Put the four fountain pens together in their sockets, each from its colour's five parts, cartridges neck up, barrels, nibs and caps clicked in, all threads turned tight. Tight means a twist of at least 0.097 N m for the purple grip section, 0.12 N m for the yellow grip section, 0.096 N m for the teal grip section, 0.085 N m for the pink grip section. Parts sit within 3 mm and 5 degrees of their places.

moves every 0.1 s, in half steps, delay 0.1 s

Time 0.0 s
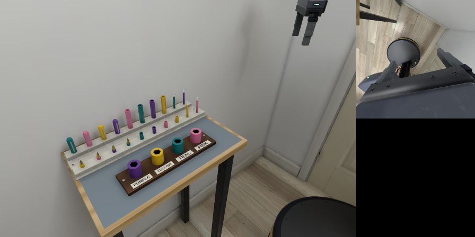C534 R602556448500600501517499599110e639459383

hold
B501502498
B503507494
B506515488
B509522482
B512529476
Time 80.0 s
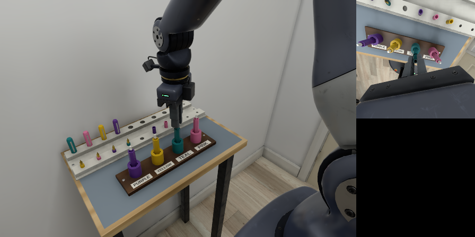C534 R495588372500600501545499589011e527466325

R503504499500612500500
R501504498500612500500
R501504498500610500500
R503504499500610500500
R503504499499612502500
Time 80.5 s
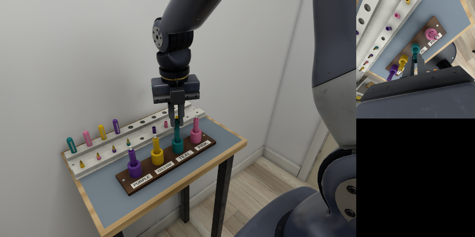C534 R495588371500600501600500506011e526466325

R503504499500610500500
R503504499500610500500
R500504500500612500500
R501504498500612500500
R503504499500612500500
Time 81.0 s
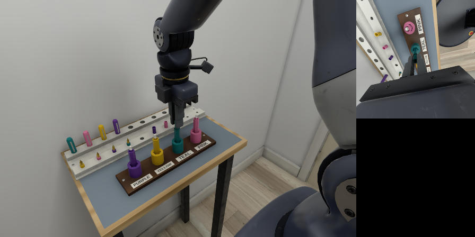C534 R495588372500600500555500417011e527466325

R503504499500612500500
R503504499500612500500
R503504499500610500500
R503504499500602500500
R503504499500564500500
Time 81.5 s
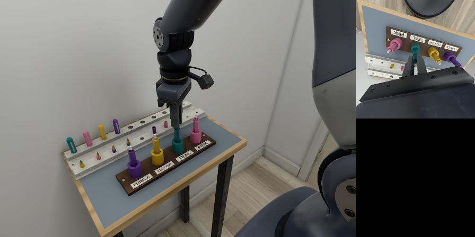C534 R495588372500600501456500410011e527466325

R501504498500524500500
hold
hold
R503502499500500500510
R503500499500492500500
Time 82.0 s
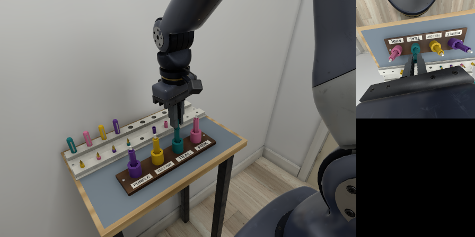C534 R495588372500600501432500426011e527466325

R502500501500454500500
R500498500500414500500
R501498498500396500500
R503498499500392500500
R503500499500390500500
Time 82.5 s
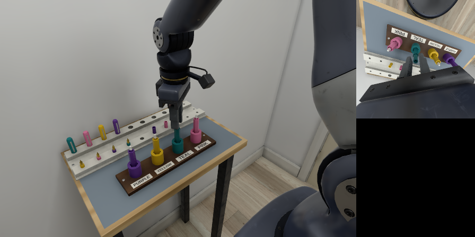C534 R495588371500600501481501402021e527466325

R500500500500390500500
R500500500500390500500
R503498499500392500500
R503498499500390500500
R500500500500392500500
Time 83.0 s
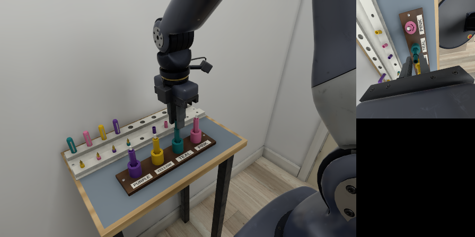C534 R495588372500600501575501434021e527466325

R500500500500392500500
R503498499500390500500
R503498499500390500500
R501500498500390500500
R500500500500390500500
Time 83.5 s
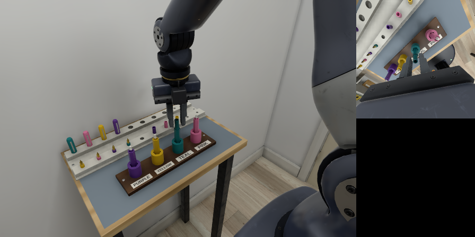C534 R495588372500600501595500531021e527466325

R502500501500390500500
R503500499500392500500
R501498498500392500500
R500498500500392500500
R502498501500390500500
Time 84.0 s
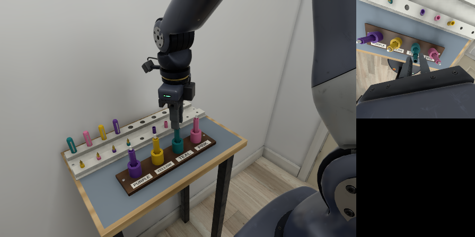C534 R495588371500600500522500598021e527466325

R503500499500390500500
R501500498502390501500
R501500498502390501500
R502498501500390500500
R502498501500392500500
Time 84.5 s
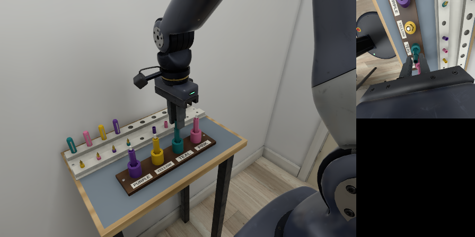C534 R495588371500600501426499567021e527466325

R501500498500392500500
R501500498500390500500
R500500500500398500500
R502498501500436500500
R503498499500478500500
